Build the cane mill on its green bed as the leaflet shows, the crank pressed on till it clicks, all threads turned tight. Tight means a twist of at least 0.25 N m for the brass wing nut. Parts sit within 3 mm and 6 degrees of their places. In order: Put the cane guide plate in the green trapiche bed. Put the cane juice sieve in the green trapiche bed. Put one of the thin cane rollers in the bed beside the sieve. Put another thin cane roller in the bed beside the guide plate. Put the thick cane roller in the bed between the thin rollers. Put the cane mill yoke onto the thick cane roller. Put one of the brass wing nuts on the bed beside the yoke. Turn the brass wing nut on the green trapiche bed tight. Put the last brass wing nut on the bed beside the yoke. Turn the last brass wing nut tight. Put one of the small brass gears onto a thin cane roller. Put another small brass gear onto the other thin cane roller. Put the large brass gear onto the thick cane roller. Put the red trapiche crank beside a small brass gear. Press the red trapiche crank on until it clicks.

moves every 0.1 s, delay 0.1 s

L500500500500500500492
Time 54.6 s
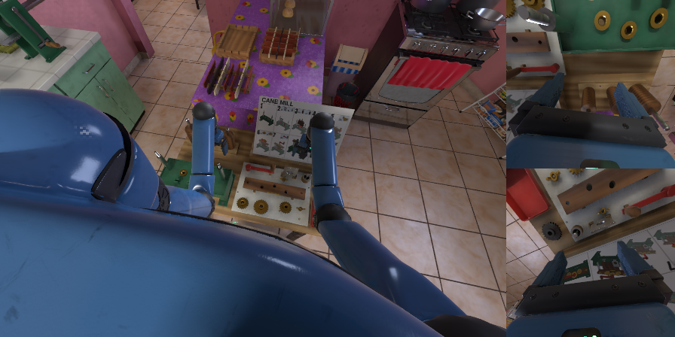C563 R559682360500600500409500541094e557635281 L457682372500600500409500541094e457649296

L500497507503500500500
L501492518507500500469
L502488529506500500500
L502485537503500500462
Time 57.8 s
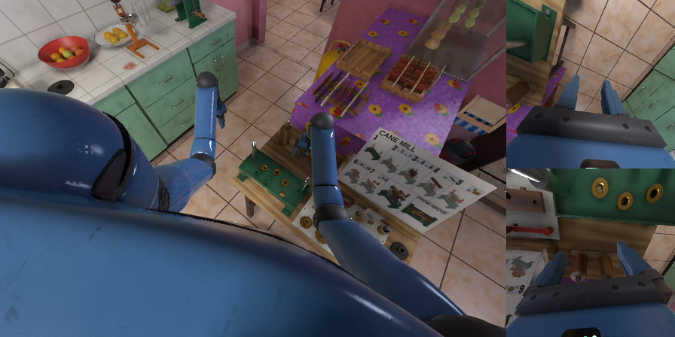C563 R559682360500600500409500541094e556635281 L459675401500600500409500541042e457636323

hold
hold
hold
hold
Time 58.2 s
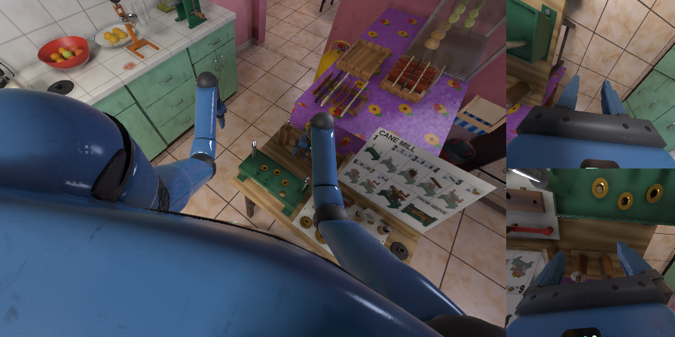C563 R559682360500600500409500541094e557635280 L459675401500600500409500541042e458636323

hold
hold
R512501491500508500500
R525502482500516500489
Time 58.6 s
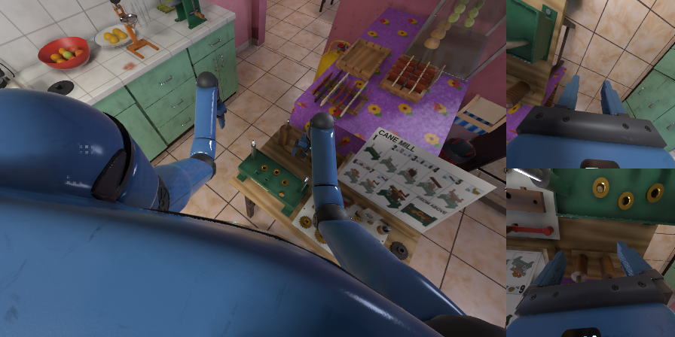C563 R561682358500600500411500546094e557636279 L459675401500600500409500541042e457636323

R535503474500523500500
R541504470500527500477
R544505468500528500500
R545505468500528500476
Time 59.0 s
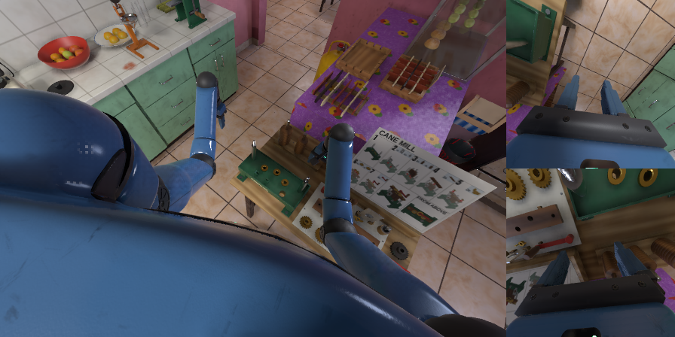C563 R576684348500600500431500572077e562640272 L459675401500600500409500541042e458636323

R544505469500528500500
R543506469499528500490
R543506469499528499500
R544506469499528499489
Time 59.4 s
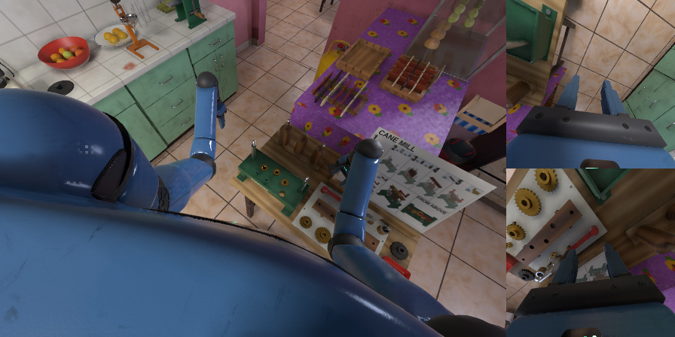C563 R596686334499600500468500595050e567644262 L459675401500600500409500541042e458636323

R544507469500528500500
R544508468500528500493
R544509469500528499500
R543510470499528499500
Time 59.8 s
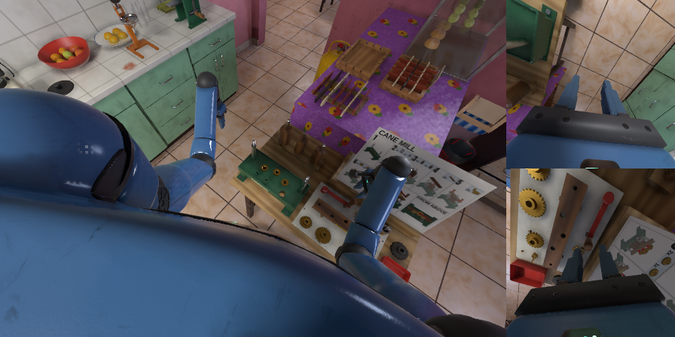C563 R618690318500600501517500599032e573646254 L459675401500600500409500541042e458636323

R542513469499528500500
R540516471500528499500
R532520477500524499500
R522521485500519500500
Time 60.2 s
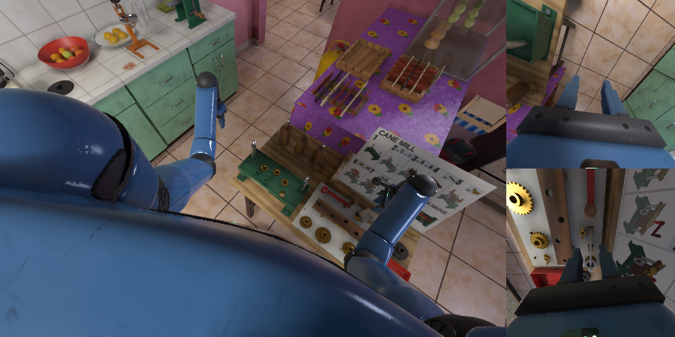C563 R633696307500600500552500585032e577646251 L459675401500600500409500541042e458636323

R511513493500511500500
R503503498500503499500
hold
hold
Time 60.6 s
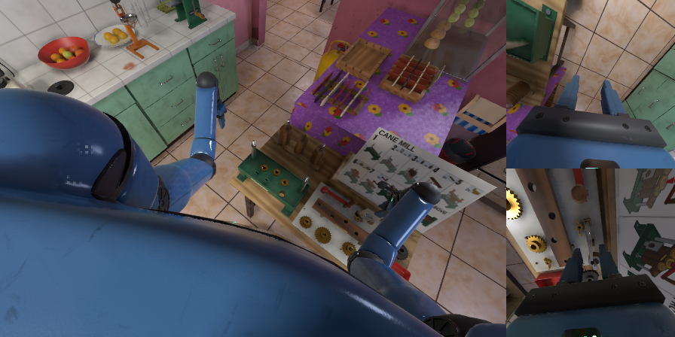C563 R638701304500600500563500578032e579646250 L459675401500600500409500541042e458636323

hold
hold
R499507499
R498514499
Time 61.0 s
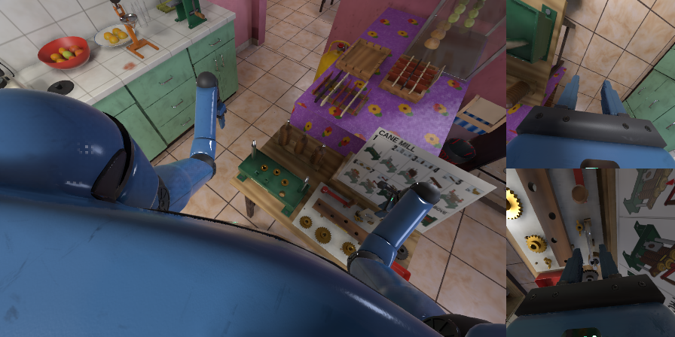C563 R638701304500600500563500578032e579646250 L459675401500600500409500541042e458636323

R498516499
R499514499
R500513499
R500510500500500500468
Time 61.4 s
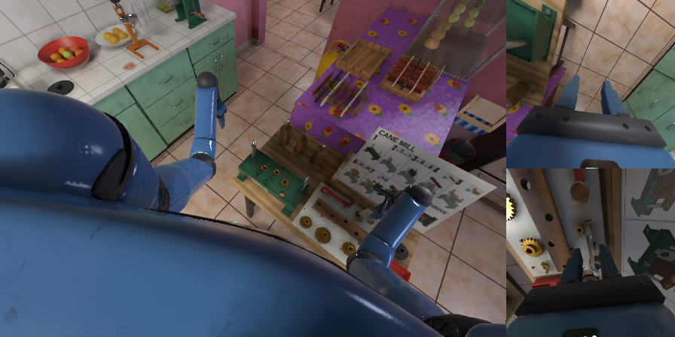C563 R637708303500600500563500578032e579646249 L459675401500600500409500541042e458636323

R500505500
R500502500
hold
hold
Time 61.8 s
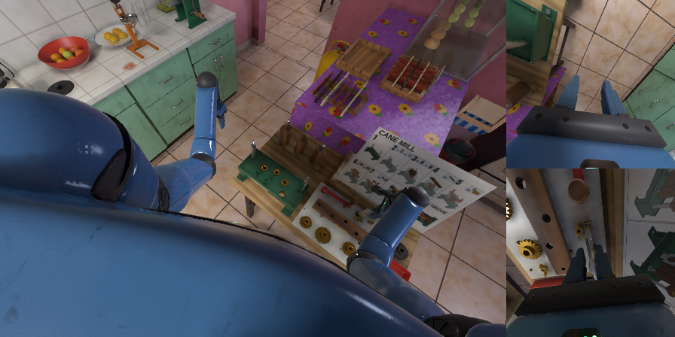C563 R637711304500600500563500578007e579646249 L459675401500600500409500541042e458636323

hold
hold
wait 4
R499494500
R499488500
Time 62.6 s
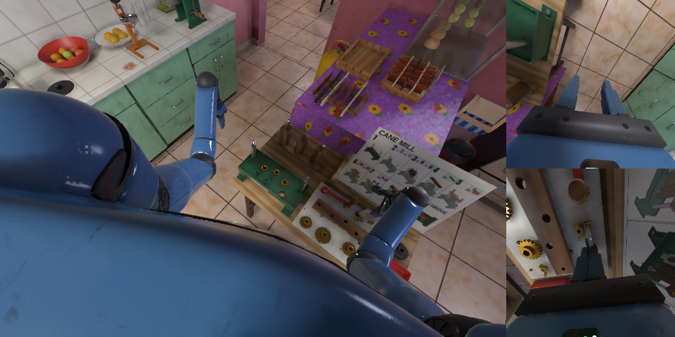C563 R637710304500600500563500578005e578646249 L459675401500600500409500541042e458636323

R500482500
R498478499
R486476497
R472476494
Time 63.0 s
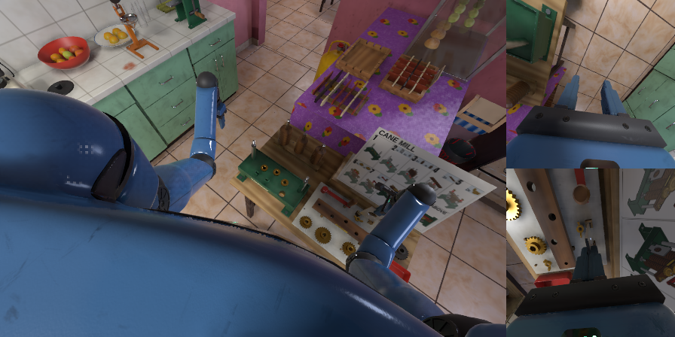C563 R636702303500600500563500578005e578646249 L459675401500600500409500541042e457636323

R461478493
R452481494
R449484496
R449485499
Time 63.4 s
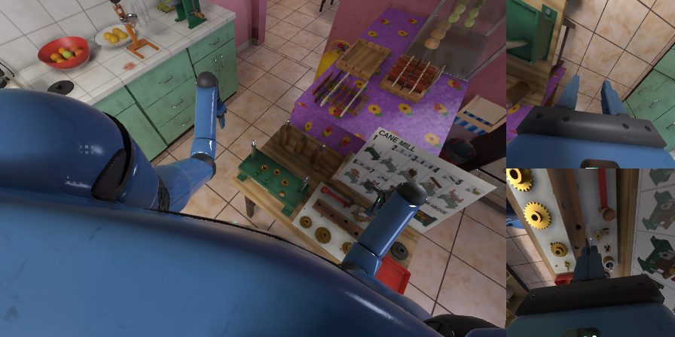C563 R615692301500600500563500578005e565651240 L459675401500600500409500541042e458636323

R449486502501500500500
R448488504502500499500
R448488506503500499500
R449488509504500500500
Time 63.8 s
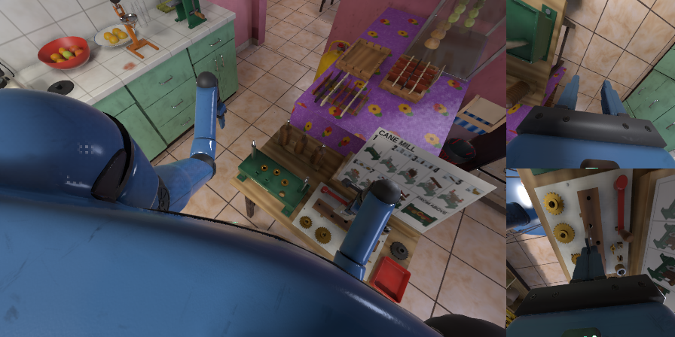C563 R592687302502600503563496578005e557652232 L459675401500600500409500541042e458636323

R449489511504500500500
R449489513504500501500
R449489516504500502500
R449490518504500502500
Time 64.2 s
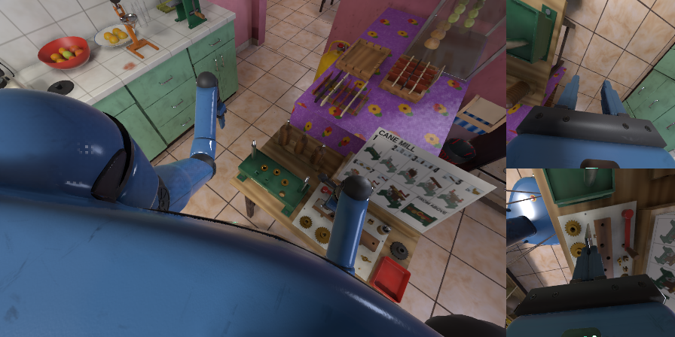C563 R570682308502600509563492577005e555652229 L459675401500600500409500541042e458636323

R450491520504500502500
R451491523503500502500
R451491525502499503500
R452491527
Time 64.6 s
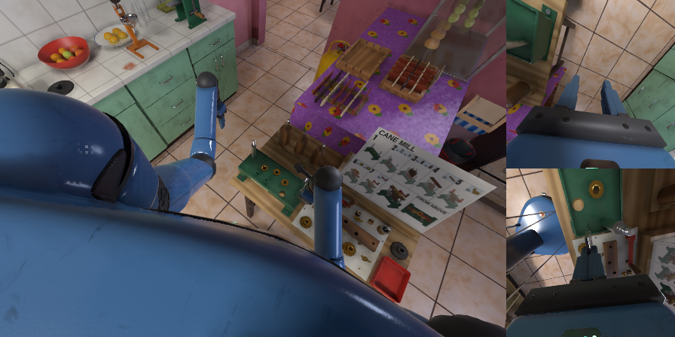C563 R548678317499599513563491577005e554652237 L459675401500600500409500541042e458636323

R454492528501500502500
R455493530500500502500
R456495531499500502500
R457496533497500501500
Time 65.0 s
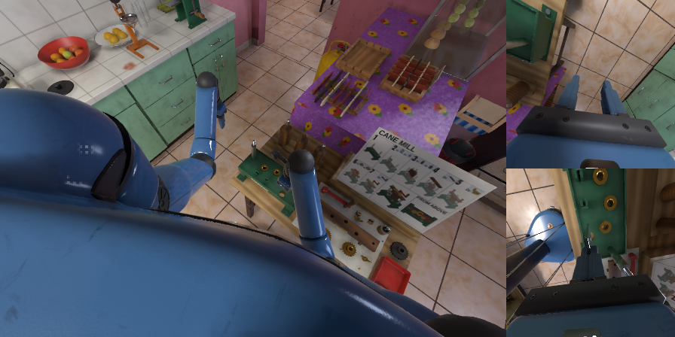C563 R531676328497599512563492578005e551650247 L459675401500600500409500541042e458636323

R460498535496500500500
R463500536495500499500
R471506530494500499500
R480510522494500499500
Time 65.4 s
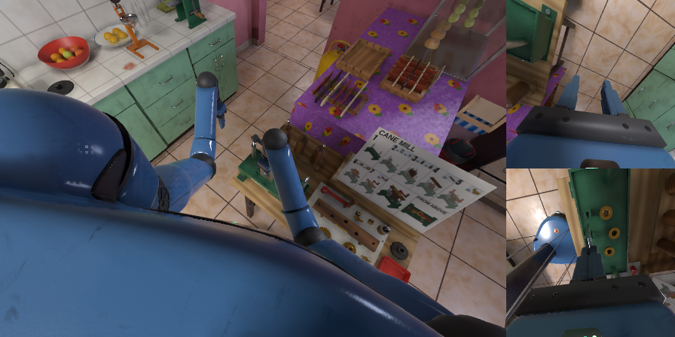C563 R515677343498600505563497578005e542642266 L459675401500600500409500541042e458636323

R490507512496500499500
R497501504
hold
R500499499
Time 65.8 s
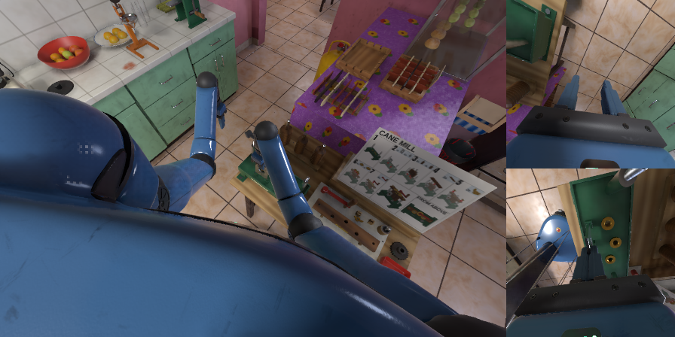C563 R511679347500600499563501578005e538637274 L459675400500600500409500541042e458636323

hold
hold
R499500501
hold
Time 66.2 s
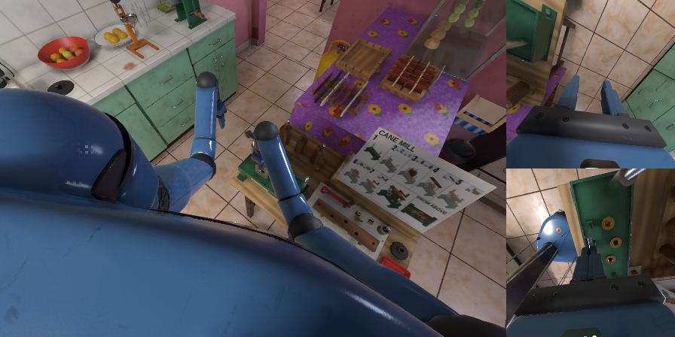C563 R511680347500600499563501578005e538637274 L459675401500600500409500541042e458636323

hold
hold
R500500499501500500500
R501501498
R501502498
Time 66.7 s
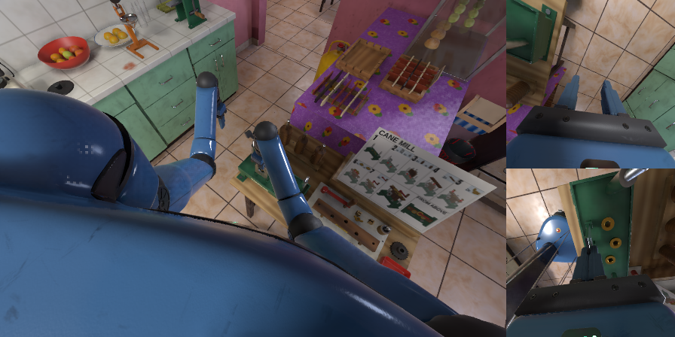C563 R511680347500600500563500578005e538638274 L459675401500600500409500541042e458636323

R501503499
R501504499
R500504499
R500504499
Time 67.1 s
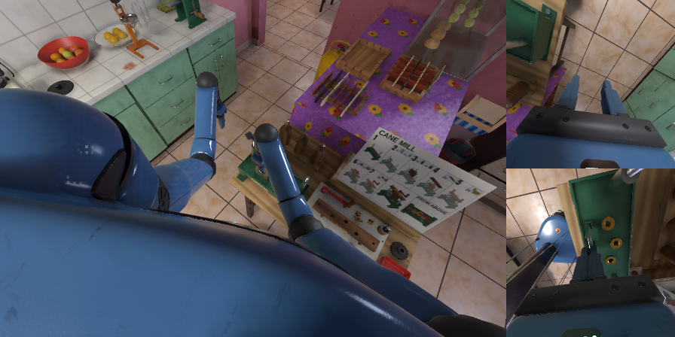C563 R511682347500600500563500578005e538638273 L459675401500600500409500541042e458636323

R500504500
R499504500
R499503500
R500503499
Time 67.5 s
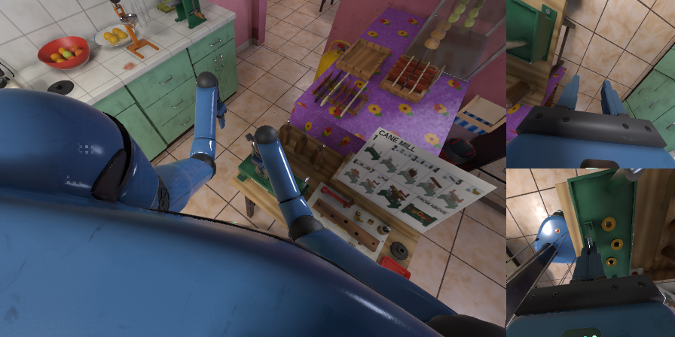C563 R511684347500600500563500578005e538638273 L459675401500600500409500541042e458636323

R500504499
R500504500
R499504500
R499503500
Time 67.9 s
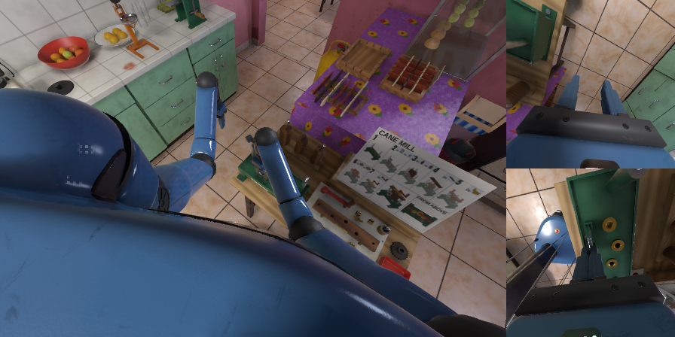C563 R511686347500600500563500578005e539638272 L459675401500600500409500541042e458636323

R500503499
R500502499
hold
hold
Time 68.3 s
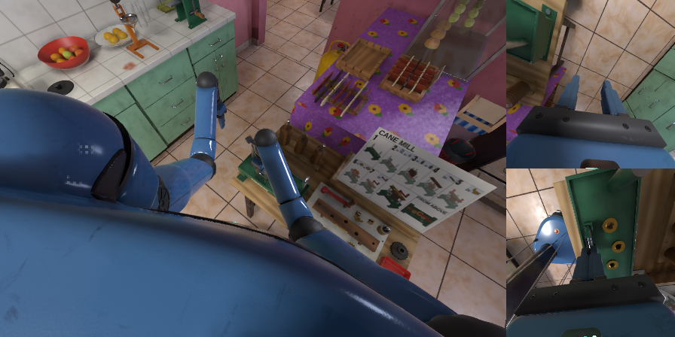C563 R511688347500600500563500578005e539639272 L459675401500600500409500541042e458636323

R500500500500500500518
hold
hold
hold
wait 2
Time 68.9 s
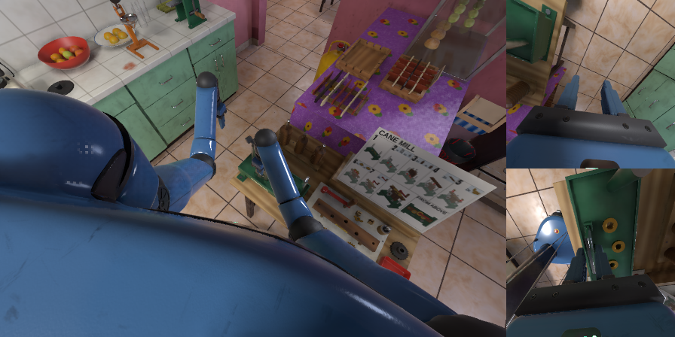C563 R511688347500600500563500578023e539638272 L459675401500600500409500541042e458636323

hold
hold
hold
hold
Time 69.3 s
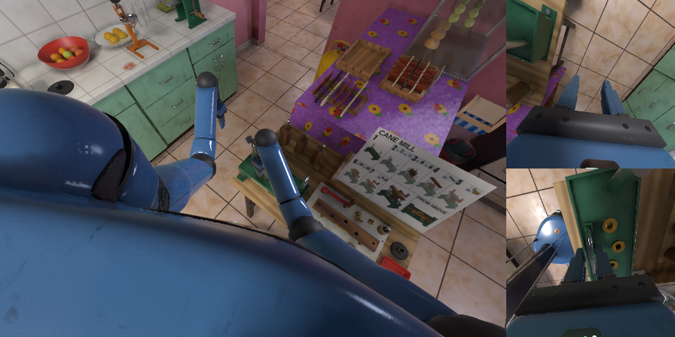C563 R511688347500600500563500578023e539638272 L459675401500600500409500541042e458636323

hold
R500499499
hold
hold
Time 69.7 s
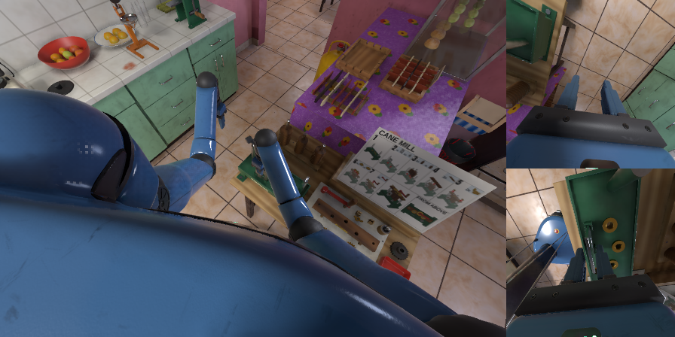C563 R511688347500600500563500578023e539639272 L459675401500600500409500541042e458636323

hold
hold
R500490500
R502479500500499500500
R511472501501494500500
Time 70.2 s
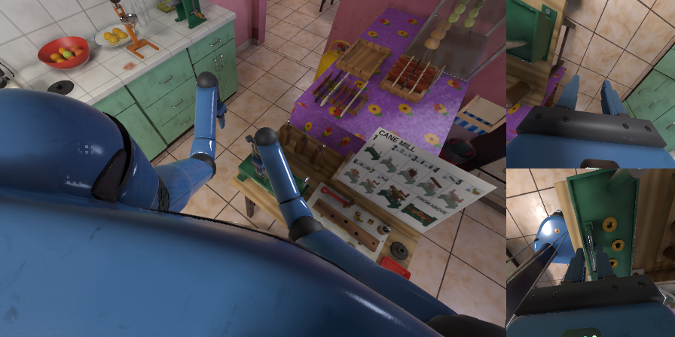C563 R511685347500600500563500578023e539638272 L459675401500600500409500541042e458636323

R523471503503488501500
R536477504504484501500
R546485503505482500503
R552492500504482499500
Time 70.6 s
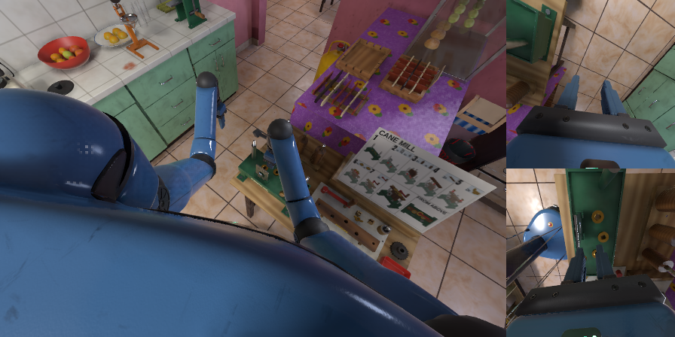C563 R526673348498600507543495590023e545640271 L459675401500600500409500541042e458636323

R554496499503482498504
R554499497503482497500
R554502494502481497500
R553504491500481496500
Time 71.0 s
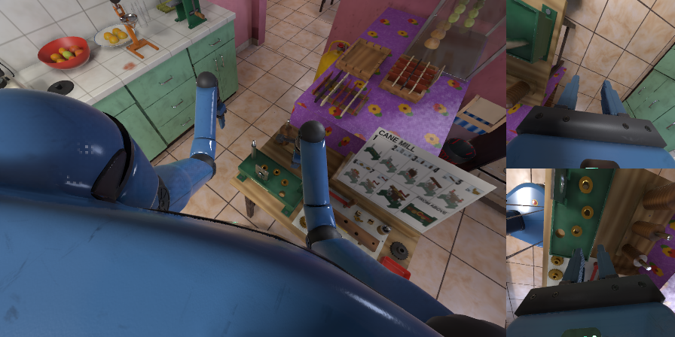C563 R550672347499599510516490598027e554643267 L459675401500600500409500541042e458636323

R554505489499482496504
R553505488499482497500
R552507486499481497500
R552509484498481497500
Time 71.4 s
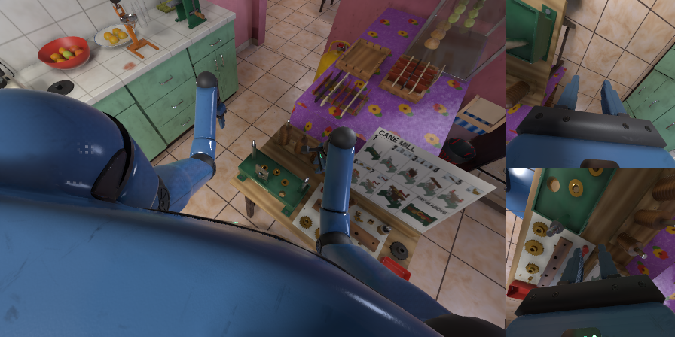C563 R574675342500600509487491599031e561645263 L459675401500600500409500541042e458636323

R551509482497481497504
R549509481497481498500
R548510479496482499500
R548511477496482499500
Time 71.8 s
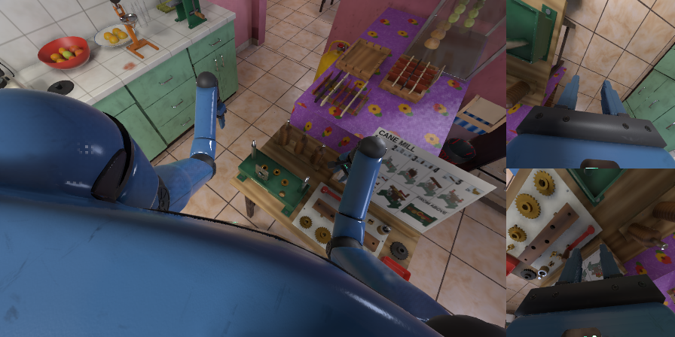C563 R593679334500600505462495593035e566645260 L459675401500600500409500541042e458636323

R547511476496481500503
R546512475497481500500
R546513474499482500500
R544513472499482499500
